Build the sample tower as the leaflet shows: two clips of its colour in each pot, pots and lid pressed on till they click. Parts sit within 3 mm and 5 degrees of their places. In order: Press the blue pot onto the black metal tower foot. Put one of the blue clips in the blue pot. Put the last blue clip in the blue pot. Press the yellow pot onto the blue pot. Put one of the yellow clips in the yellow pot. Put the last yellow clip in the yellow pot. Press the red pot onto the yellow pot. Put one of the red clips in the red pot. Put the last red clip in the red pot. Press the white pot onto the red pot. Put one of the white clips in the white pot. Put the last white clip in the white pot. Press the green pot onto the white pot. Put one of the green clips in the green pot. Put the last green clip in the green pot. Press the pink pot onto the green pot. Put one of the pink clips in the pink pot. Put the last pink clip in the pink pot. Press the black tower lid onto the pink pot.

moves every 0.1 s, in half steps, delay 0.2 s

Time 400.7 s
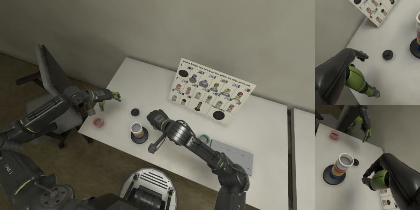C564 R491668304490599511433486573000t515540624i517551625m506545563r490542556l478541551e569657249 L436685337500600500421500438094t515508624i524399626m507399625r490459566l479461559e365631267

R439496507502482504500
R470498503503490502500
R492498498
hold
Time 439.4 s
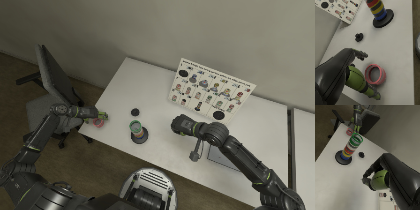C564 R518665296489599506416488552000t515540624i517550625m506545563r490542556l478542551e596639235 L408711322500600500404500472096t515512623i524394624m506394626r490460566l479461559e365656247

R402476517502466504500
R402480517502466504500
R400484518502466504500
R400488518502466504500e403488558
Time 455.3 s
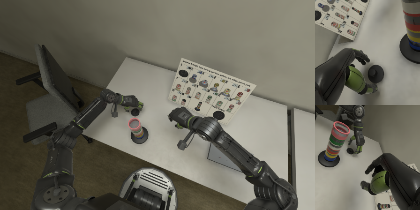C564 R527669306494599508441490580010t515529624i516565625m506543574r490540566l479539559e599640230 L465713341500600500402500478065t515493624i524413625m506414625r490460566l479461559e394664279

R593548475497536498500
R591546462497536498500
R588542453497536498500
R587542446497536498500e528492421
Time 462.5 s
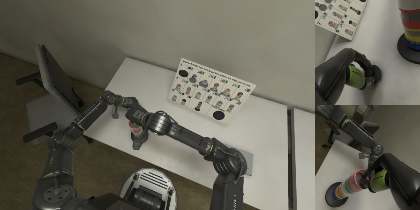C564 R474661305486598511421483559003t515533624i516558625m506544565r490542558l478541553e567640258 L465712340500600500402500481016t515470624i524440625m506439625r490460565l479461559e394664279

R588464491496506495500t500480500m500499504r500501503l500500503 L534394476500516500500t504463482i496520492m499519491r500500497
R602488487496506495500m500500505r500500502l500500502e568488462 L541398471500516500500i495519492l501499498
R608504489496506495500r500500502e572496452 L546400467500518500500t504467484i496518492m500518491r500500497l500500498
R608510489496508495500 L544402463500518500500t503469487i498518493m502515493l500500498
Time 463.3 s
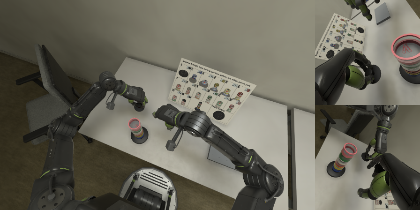C564 R510655301493600506426491567041t515508624i515585625m506544574r490541565l478540559e590636243 L478671329500600501400500504014t516469624i524440625m506440625r491460558l479460553e399652291

R605524490496506495500 L488422420500516500500t501481494m500509496r499499499l500499499
R601524489496506495500 L477434415500516500500t501482494i499509497
R585520491496506495500 L472452427498514499500t501480493i498510496r500499499
R565516493496506495500 L475466442498510499500t501478492i498511496m500510495
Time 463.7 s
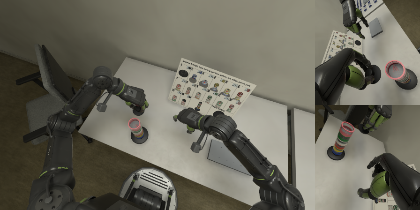C564 R533660299497600502429496570041t515508624i515585625m506543574r490540566l479539560e601638229 L479652315500600501401500516015t515470624i524440625m506440625r490458557l479459551e400646294

R534508498 L482484468t502475491i497512495m500512494r500499499
L493494489497502501500t502473490i497513495m500513494
R498498499 L498500499
Lt502473489
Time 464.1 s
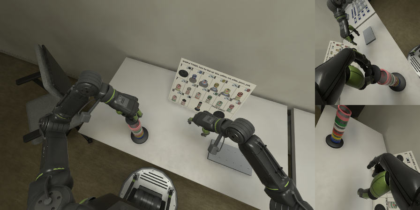C564 R548664297500600500432500573041t515508624i515585625m506543574r490540566l478539560e605638221 L474645302500600501403500524014t515470624i524440625m506440625r490457556l478459551e396643292

Lt502473490
Lt502474490
R500498496
Lt502475491i498512496m499512494
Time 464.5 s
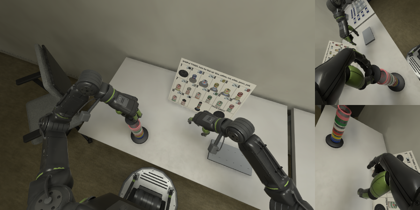C564 R547664297500600500432500573041t515508624i515585625m506543574r490540566l478539560e605638221 L474645303500600500403500524014t515470624i523440625m506440625r490457556l478459551e396643292

R499498497
Lt502476491
Lt502477492m500511495
Li498511496
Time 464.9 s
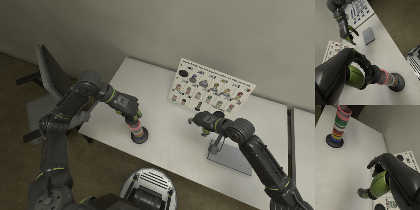C564 R548664297500600500432500573041t515508624i515585625m506543574r490540566l478539560e605638221 L474645303500600500403500524014t515469624i523440625m506440625r490457556l478459551e396643292

L499510497
L502534497t501478492
L502550497
L500552496
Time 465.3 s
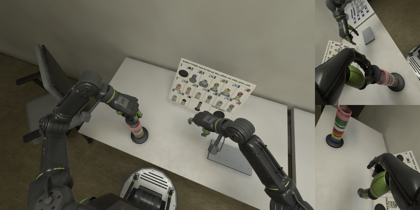C564 R548664297500600500432500573041t515508624i515585625m506543574r490540566l478539560e605638221 L474649303500600500403500524014t515469624i523440625m506440625r490457556l478459551e395645291

L499538497
L499522497
L499512497
L501508498
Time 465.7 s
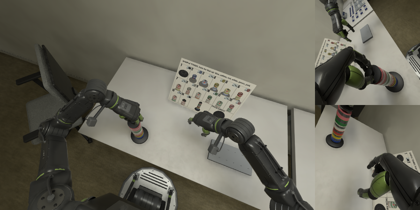C564 R547664297500600500432500573041t515508624i515585625m506543574r490540566l478539560e605638221 L474657302500600500403500524014t515469624i523440625m506440625r490457556l478459551e393649288

L501506498
L499506497
L499508497
L499508497
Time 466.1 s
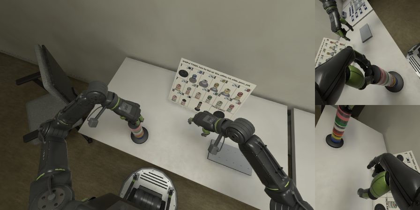C564 R548664297500600500432500573041t515508624i515585625m506543574r490540566l478539560e605638221 L474660302500600499403500524014t515469624i523440625m506440625r490457556l478459551e392650287

L499508497502500501500
L498510499
L498510499t502476492i498511496
L498510499t502476491i498512495m500512494
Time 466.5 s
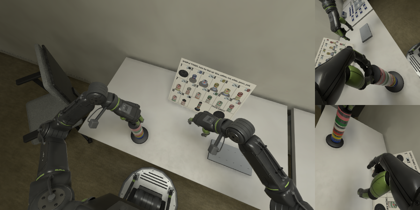C564 R548664297500600500432500573041t515508624i515585625m506543574r490540566l478539560e605638221 L474660302501600501403500524014t515470624i523441625m506440625r490457556l478459551e392650287

Lt502475491
hold
Lt502472489i498513495m500513494
Lt503471488
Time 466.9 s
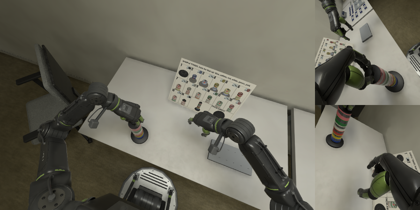C564 R548664297500600500432500573041t515508624i515585625m506543574r490540566l478539560e605638221 L474660302501600501403500524014t515470624i524441625m506440624r490457556l478459551e392650287

hold
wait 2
Lt502472489
hold
Lt501483495i498508498m499508497
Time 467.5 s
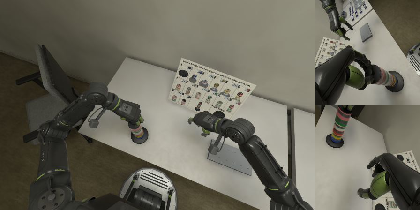C564 R548664297500600500432500573041t515508624i515585625m506543574r490540566l478539560e605638221 L474660302501600501403500524014t515469624i525441625m507440624r490457556l478459551e392650287

L499506497t500497500i500501500m500501500
L499502497t500502500i500498500m500498500
L499498497t500503500i500496500m501496500
L498488496t500507499i500491500m500492500r500501501l500501501
L497466493t500520499i500478500m500479500r500501502l501502503
L489444484t500516500i499481500r500502506l500502505
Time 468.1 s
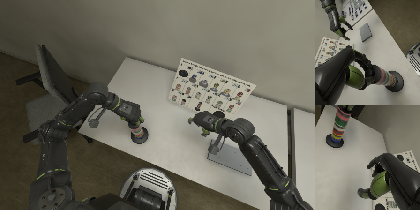C564 R548664297500600500432500573041t515508624i515585625m506543574r490540566l478539560e605638221 L474660302500600500403500524021t515473624i525437625m507437624r490457556l478459551e392650287

L473432464m499488500r500501504
L456434445t500502500i499497500l500500502
L445448426r500500502l500499503
L435462418
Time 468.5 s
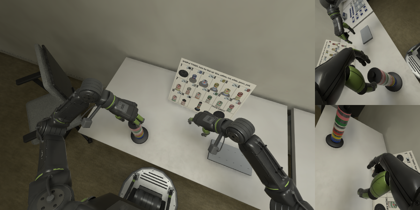C564 R548664297500600500432500573041t515508624i515585625m506543574r490540566l478539560e605638221 L470648297500600501403500524057t515490624i524417625m506417625r490459561l478461556e389644288

L433466414r500500502l501500502
L439468420r500500502l501500501
L449474431r500500502
L464482452r500500502l500500501
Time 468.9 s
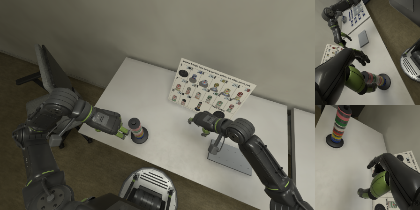C564 R547664297500600500432500573041t515508624i515585625m506543574r490540566l478539560e605638221 L458640283501600501403500524057t515490624i524417625m506417625r490459563l478460558e378638280

L482490475r500500502
Ll500501501
hold
L501498498499500502500
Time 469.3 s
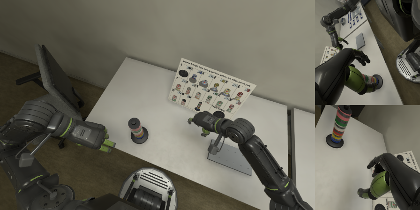C564 R547664297500600500432500573041t515508624i515585625m506543574r490540566l478539560e605638221 L450636272501600501403500524057t515490624i524417625m506417625r490459565l478460559e368632270

hold
hold
hold
hold
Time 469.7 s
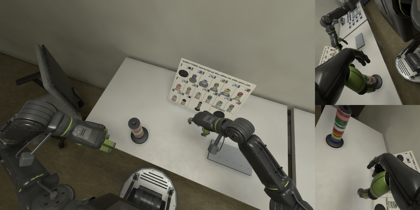C564 R547664297500600500432500573041t515508624i515585625m506543574r490540566l478539560e605638221 L450636272500600500403500524057t515490624i524417625m506417625r490460566l478461560e368632271

hold
hold
hold
hold
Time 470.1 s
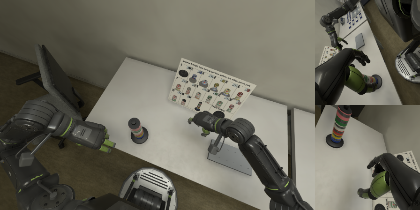C564 R547664297500600500432500573041t515508624i515585625m506543574r490540566l478539560e605638221 L450636272500600500403500524057t515490624i524417625m506417625r490460566l478461560e368632271

hold
hold
hold
hold
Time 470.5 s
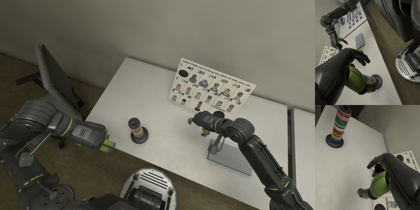C564 R547664297500600500432500573041t515508624i515585625m506543574r490540566l478539560e605638221 L450636272500600500403500524057t515490624i524417625m506417625r490460566l478461560e368632271

done
